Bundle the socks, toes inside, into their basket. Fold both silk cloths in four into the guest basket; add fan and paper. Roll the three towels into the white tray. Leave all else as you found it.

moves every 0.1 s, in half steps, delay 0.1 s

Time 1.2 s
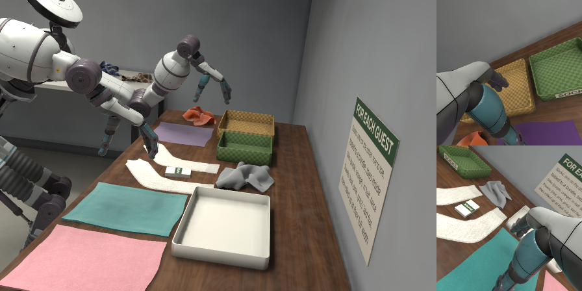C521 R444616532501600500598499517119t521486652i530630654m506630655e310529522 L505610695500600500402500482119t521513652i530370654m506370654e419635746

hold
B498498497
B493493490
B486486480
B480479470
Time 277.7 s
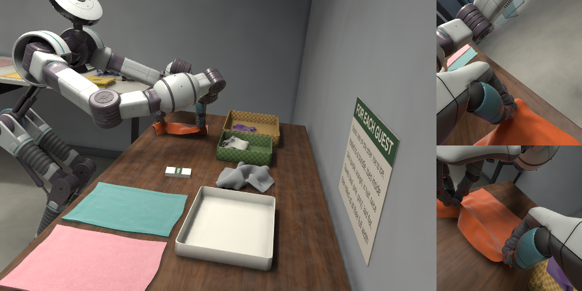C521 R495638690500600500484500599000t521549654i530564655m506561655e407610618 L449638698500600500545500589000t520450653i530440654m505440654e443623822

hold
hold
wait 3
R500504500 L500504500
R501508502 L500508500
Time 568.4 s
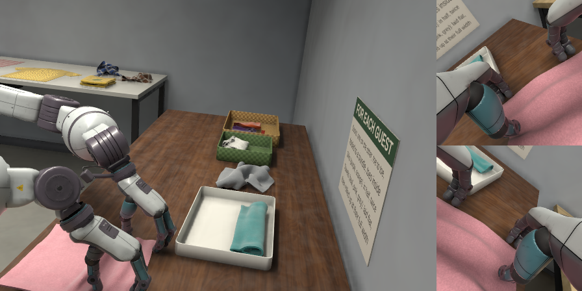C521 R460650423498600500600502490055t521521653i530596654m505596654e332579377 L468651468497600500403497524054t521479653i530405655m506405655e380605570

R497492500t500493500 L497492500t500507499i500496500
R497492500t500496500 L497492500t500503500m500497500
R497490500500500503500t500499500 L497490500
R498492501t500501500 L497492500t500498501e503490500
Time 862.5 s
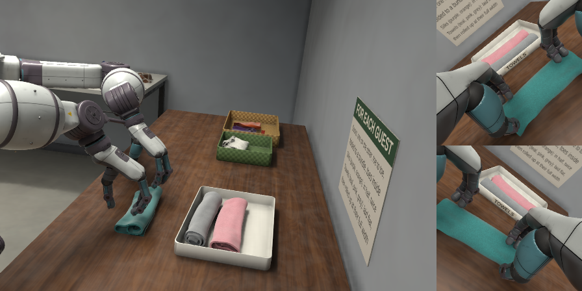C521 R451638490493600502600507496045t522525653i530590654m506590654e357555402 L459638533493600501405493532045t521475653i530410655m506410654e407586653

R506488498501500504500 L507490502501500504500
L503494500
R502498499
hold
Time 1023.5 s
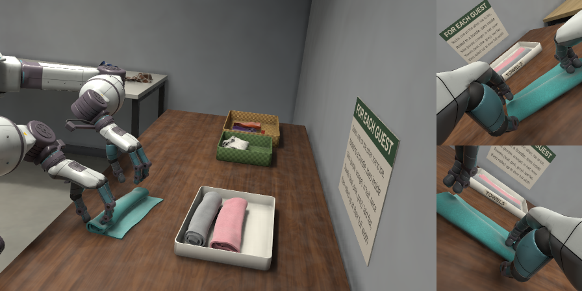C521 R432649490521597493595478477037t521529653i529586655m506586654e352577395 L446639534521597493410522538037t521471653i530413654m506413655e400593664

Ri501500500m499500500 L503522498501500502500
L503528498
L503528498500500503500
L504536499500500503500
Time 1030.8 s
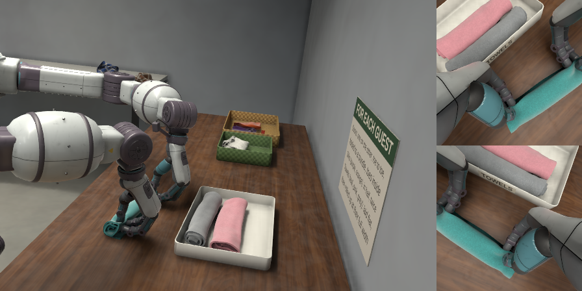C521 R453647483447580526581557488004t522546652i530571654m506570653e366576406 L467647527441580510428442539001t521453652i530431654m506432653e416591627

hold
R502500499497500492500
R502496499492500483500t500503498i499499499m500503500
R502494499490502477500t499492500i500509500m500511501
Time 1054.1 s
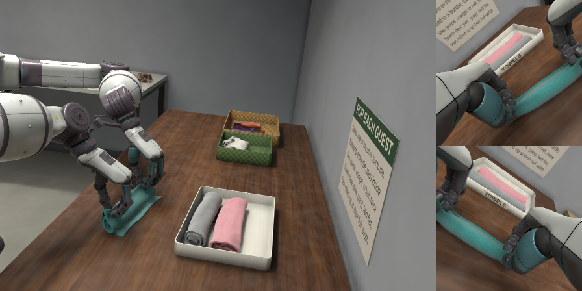C521 R444640488497600501598503478003t522546652i530568654m506570654e355568398 L457641532497600501407497537001t522453652i530432654m506432653e406587654

R504494499
hold
Ri500493498m500497499
hold
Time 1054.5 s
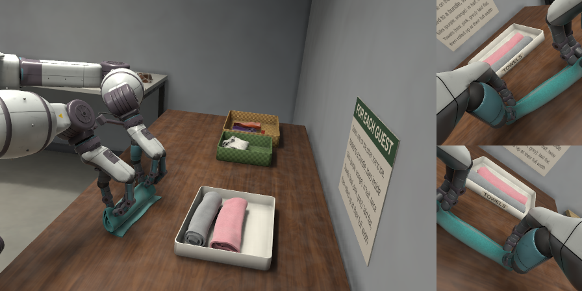C521 R445639488495600502597505478003t522546653i530568654m506570654e355567399 L458639532495600501407495537001t522453652i530432654m506432653e407586653

Ri500492497
Rt500512496
R499502498m500497499
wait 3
R506502498503500508500 L508502497500500510500
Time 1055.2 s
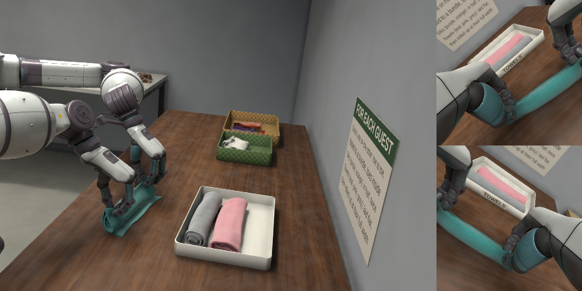C521 R445639488495600502597505478002t522546653i530568654m506569654e355567398 L458639532495600501407495537001t522453652i530432654m506432653e407586653

R514504495509500516500 L515504496502500519500
R520506493511500521500 L519506495503500523500
R520506493511500521500 L519506495503500523500
R518506494511500521500 L519504495501500524500
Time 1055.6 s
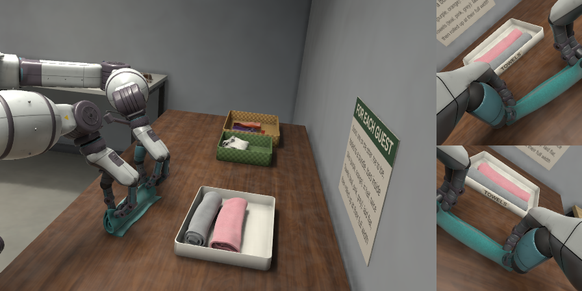C521 R447640487484598507596517479002t522546653i530568654m506569654e357568400 L460640531483599503409483537001t522453652i530432654m506432653e409586648

R516504495513500520500 L519504495501500524500
R518508494511498521500 L519508495501502524500
R521512491513498523500e519506515 L521512494504502525500t500489497e517498459
R524514492513498523500 L524514495503502528500
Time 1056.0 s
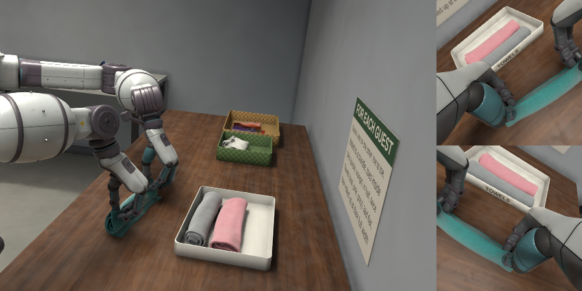C521 R450641486469594515593533482002t522546653i530568654m506569654e360570402 L463641530466594504413467537001t522453653i530432654m506432653e412587642

R524512492513498523500 L522512493502502526500
R520514493510498520500 L521512494501502522500m500502499
R516512495508500517500 L519512495502502516500
R515512493505500514500 L516514495504502515500t500488496
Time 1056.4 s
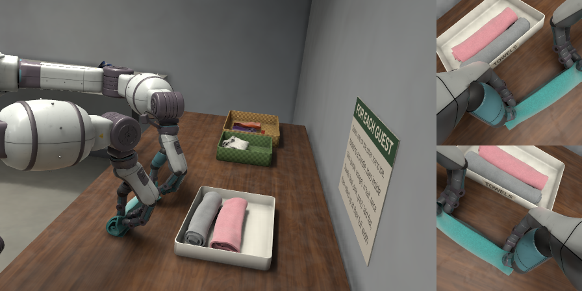C521 R454643485455587522586548487002t522546653i530568654m506569654e365572406 L467644529450587506421452538000t522453653i530432654m506432653e414588633

R516512495506498511500 L515514496503500513500
R518516494506498511500 L518514494503500510500
R518516494503500510500 L522514496503500508500
R513512497 L514510495502502506500
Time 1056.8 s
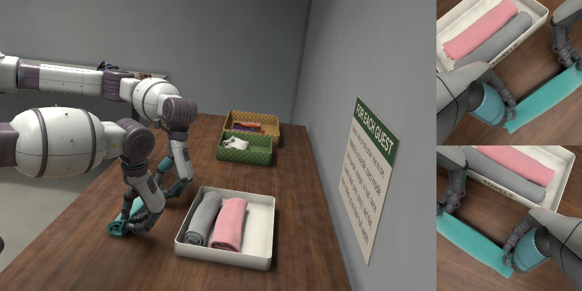C521 R457646484448581525582556489002t522546653i530568654m506569654e369575409 L470646528443582508426444537000t522453653i530432654m506433653e416590626

hold
hold
R499498498
hold
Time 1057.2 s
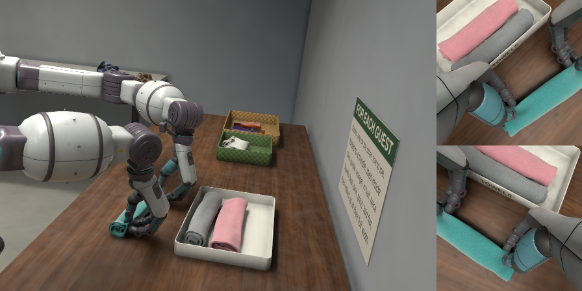C521 R458647484446581525581557489002t522546653i530568654m506569654e369576410 L471647528441580509427443537000t522453653i530432654m506433653e416590625

hold
hold
R502500499
hold
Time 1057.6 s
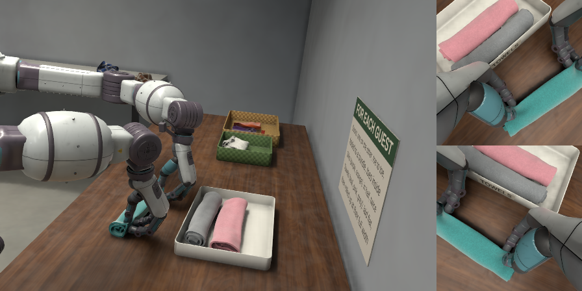C521 R458647483447581525581557489002t522546653i530568654m506569654e369576410 L471647528441581509427443537000t522453653i530432654m506433653e416590625

hold
hold
R502500499497500492500t500509497i499495498m500499499
R502498499494500482500t500499499i500505500m500507500e483482485
R502494499492502476500t499487500i500516501m500515501
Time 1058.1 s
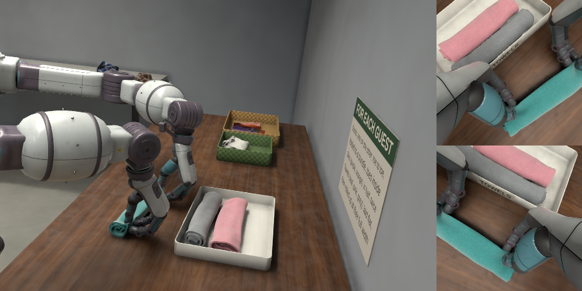C521 R459647483449583524583554488003t522546653i530568654m505569654e369576410 L472647528441580509427443537000t522453653i530432654m506433653e416590625

R500494500490502477500t499483501i500518501m500516501
R503496500491502479500t499482501i500516501m500512501
R503498500491502482500t500491500i500507500
R503498500491502482500t500498500
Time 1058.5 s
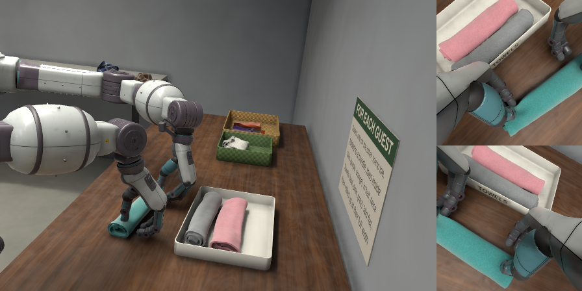C521 R460646483465592519591539483039t521528653i530588655m505587655e365572406 L471647528441581509427443537000t522453653i530432654m506433653e416590625

R503496500491500482500
R503494500491500482500
R503494500491502482500
R503496500491502482500
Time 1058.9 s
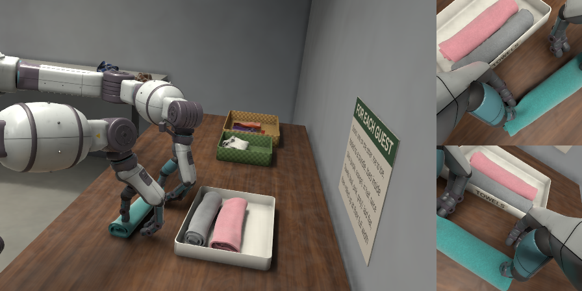C521 R461645483477596513595525480039t521529653i530587655m505587655e363571404 L471647528441581509427443537000t522453653i530432654m506433653e416590625

R503496500489500483500
R504496499489500483500
R504496499489500483500e495490496
R503498500489500483500
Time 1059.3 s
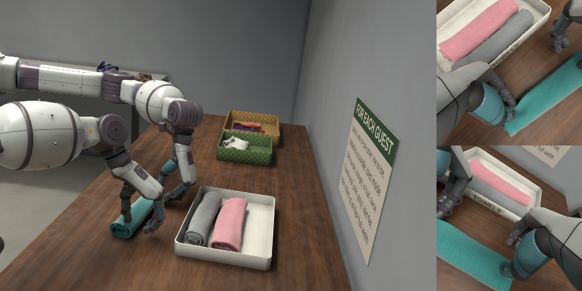C521 R462645482489599505597512479038t521529653i530587655m505587655e362570403 L471647528441580509427443537000t522453653i530432654m506433653e416590625

R504498502491500484500
R501500502494500489500
hold
hold
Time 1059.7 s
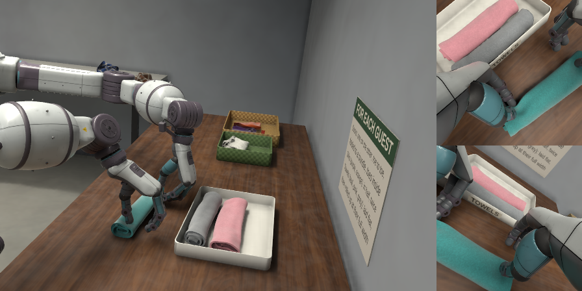C521 R463644482497600501598504478038t521529653i530587655m505587655e361569403 L471647528441581509427443537000t522453653i530432654m506433653e416590625

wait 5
R498486501499500498500t500497500i500503500m500503500
R498474501499500496500t500494500i500506500m500506500
R498468501499500496500t500491500i500509500m500509500
R497472500499500496500t500490500i500510500m500510500
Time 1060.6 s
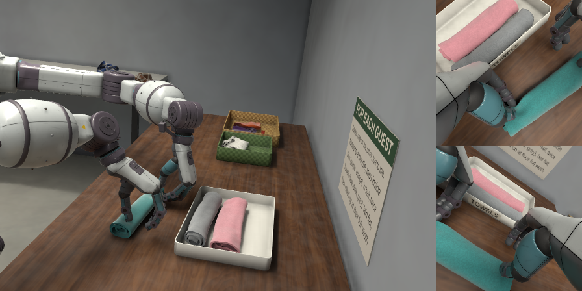C521 R463642482498600501598502478043t521526653i530590655m505590655e361569403 L471647528441580509427443537000t522453653i530432654m506433653e416590625

R490478507499498496500e492482496
R481484515498496494500e495486496
R475488519496494495500 Le501494502
R471496517498494497500
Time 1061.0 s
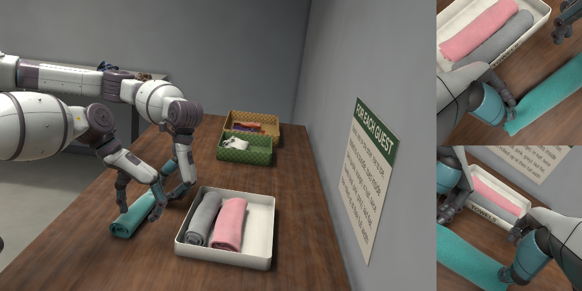C521 R460637484502600499598498480063t521517653i530600655m505600655e359566401 L471647527442581509427443537000t522453653i530432654m506433653e417590625

R476492518499494496500 L504492499
R471506517499494498500
R472512516500494500500
R475510514500494500500
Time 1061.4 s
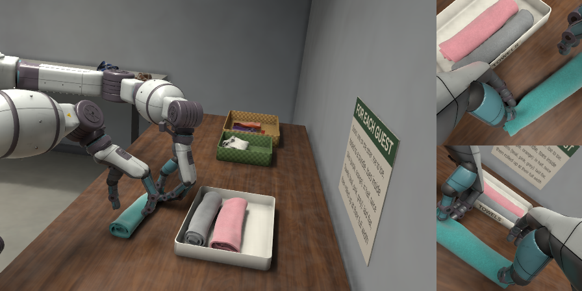C521 R455636487504600498599495484063t521517653i530600655m505600655e358566400 L471647527441581509427443537000t522453653i530432654m506433653e416589625

R483508508
R494502502500498500500
R500500500
hold
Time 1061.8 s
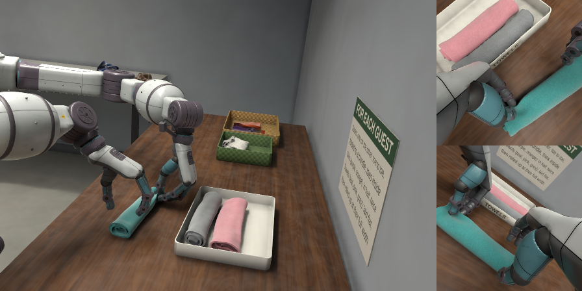C521 R452638489505600498599495487063t521517653i530600655m505600655e357567400 L472647527441581509427443537000t522453653i530432654m506433653e416589625

R500504500
R500522500
R500542500
R500556500e507524502
R500554500e507522502
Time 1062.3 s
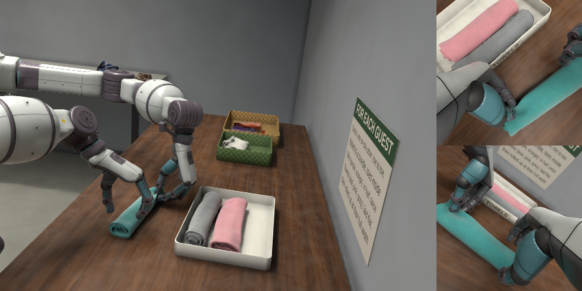C521 R452643489504600498599495487063t521517653i530600655m505600655e358570400 L471647528441581509427443537000t522453653i530432654m506433653e416589625

R500532500e503516500
R500512500e499504498
hold
hold
